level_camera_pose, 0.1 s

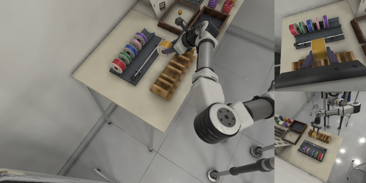R 114 731 583, -51 79 34, 55 0 83, 41. Camera 894, -4 90 44, 100 5 0
R529683396449579534555500583041

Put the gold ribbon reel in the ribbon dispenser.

R534685383451581533555500583031
